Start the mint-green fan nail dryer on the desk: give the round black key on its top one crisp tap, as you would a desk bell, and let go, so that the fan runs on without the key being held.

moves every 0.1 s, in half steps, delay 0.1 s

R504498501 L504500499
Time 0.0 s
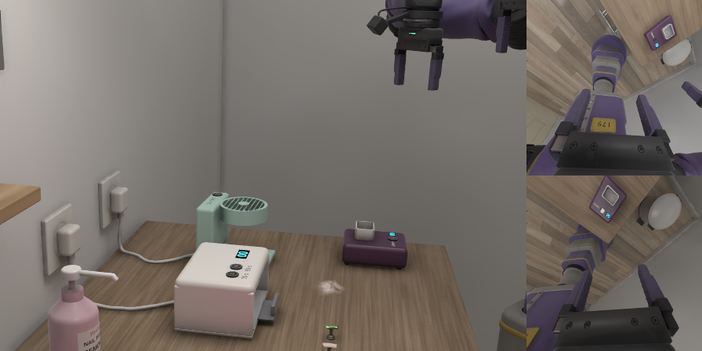C515 R571533533500600500441500581068e578503585 L600514490500600500442500581068e626477441

R504504501 L504504499
R502516499e497518499 L504516499e492528501
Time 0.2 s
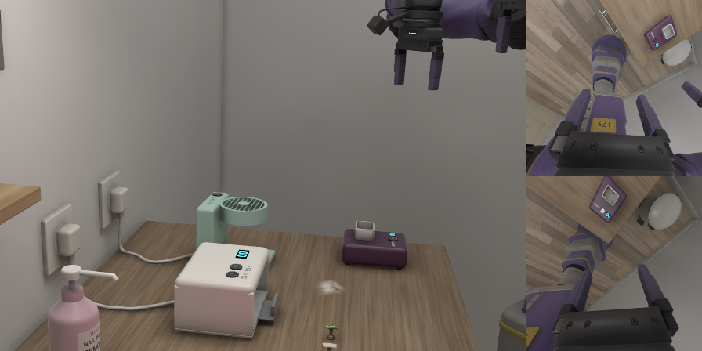C515 R571533533500600500442500581068e578503585 L600514490500600500442500581068e626477441

R502532499e497536497 L502532499e489550500
R502544499e500540500 L502546499e489558498
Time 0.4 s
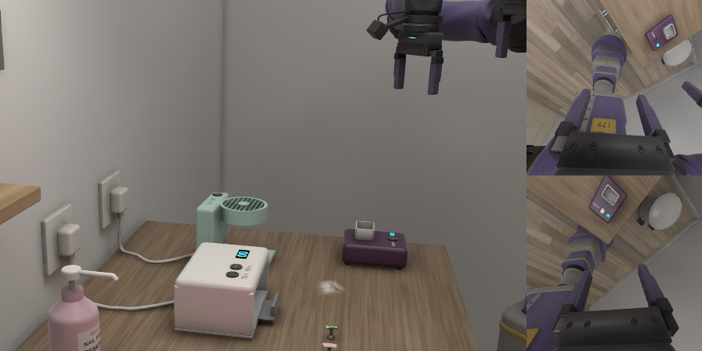C515 R571536533500600500442500581068e578504585 L600517490500600500442500581068e625479441

R504552501e505530507 L502552499e488558496
R504546501e504526505 L504546501e490552497
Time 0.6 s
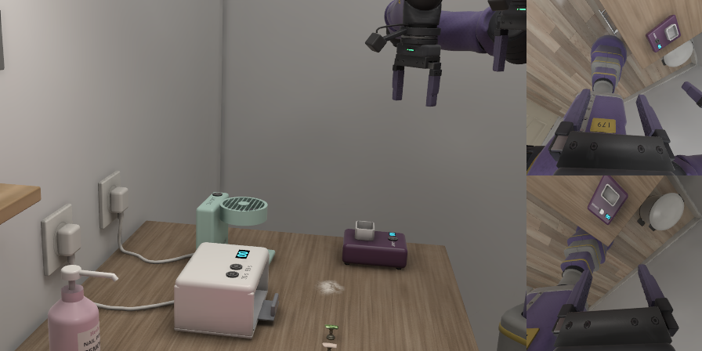C515 R571542533500600500442500581068e578509585 L600523489500600500442500581068e624486440

R503538501e501528502 L504538501e491546499
R503536501e500532500 L504536501e493544498
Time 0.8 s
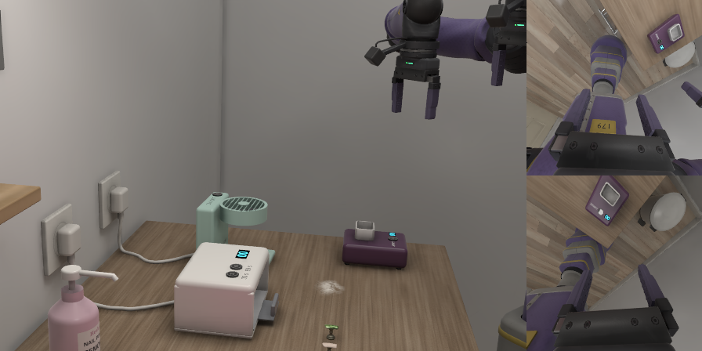C515 R571547533500600500442500581068e579511586 L600528490500600500442500581068e623491440

R504540501e501532502 L504540499e491548499
R504536501e501530502 L504536499e491546499
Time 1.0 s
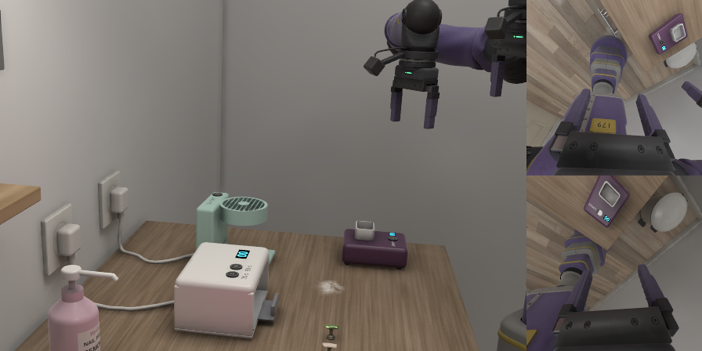C515 R571551533500600500441500581068e579514586 L600532490500600500442500581068e622496440

R503524503e497534499 L504524501e494536502
Re497522499 Le496520501
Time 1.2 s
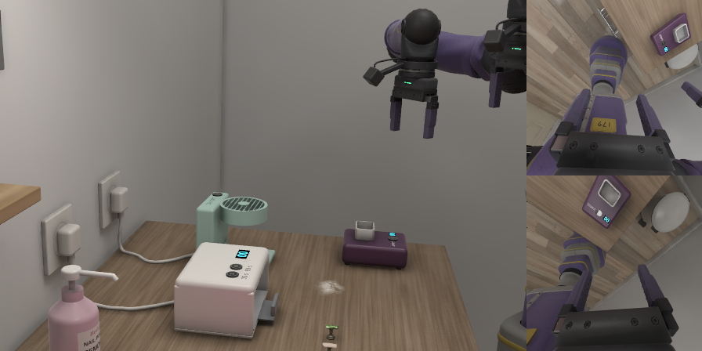C515 R571555533500600500441500581068e579517587 L600536489500600500442500581068e621501440

hold
hold
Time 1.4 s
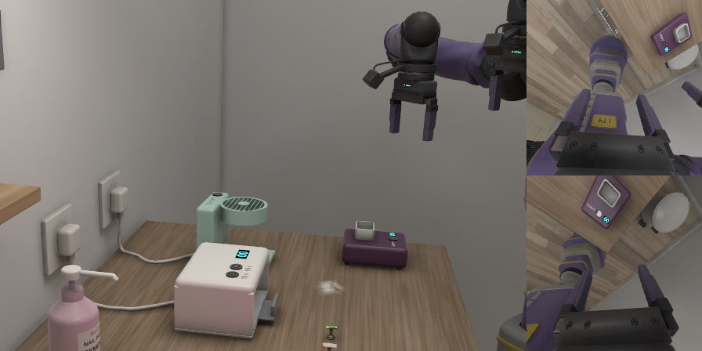C515 R571555533500600500441500581068e579520587 L600536490500600500442500581068e621503440

hold
hold
R477504495498504507460
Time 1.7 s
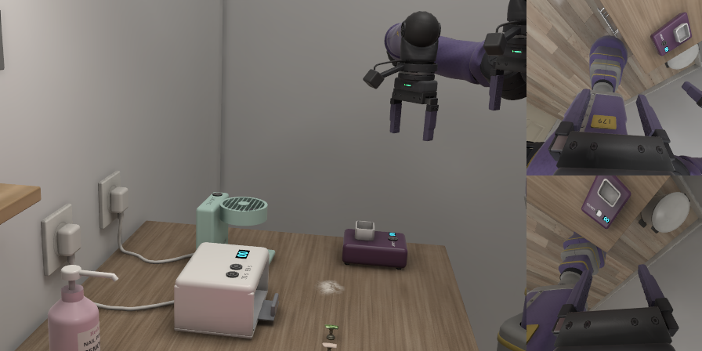C515 R571555533500600500441500581068e579519587 L600537490500600500442500581068e621503440

R447510489496508512460
R421514486493512517460
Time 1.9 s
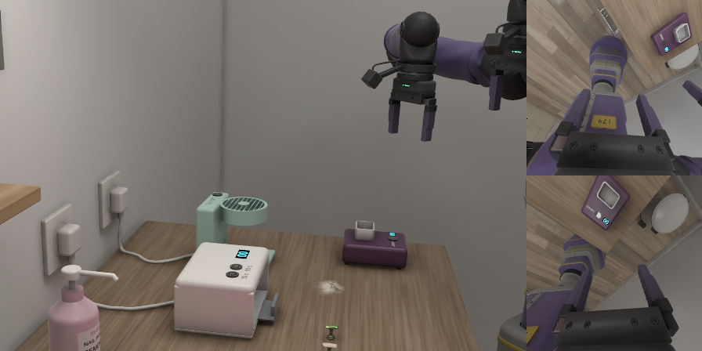C515 R569556532498600500442499582068e579520586 L600537490500600500442500581068e621503440

R405516485491514522460
R398516483490514525461e477554470
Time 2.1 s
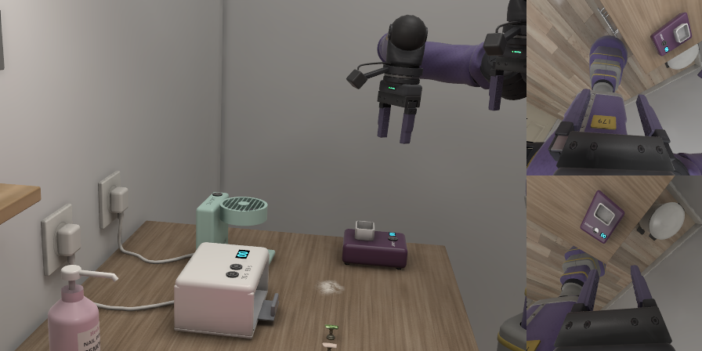C515 R560557531493600497446498584039e576525584 L600537490500600500442500581068e621503440

R398516483490514525500
R398516483492516524500
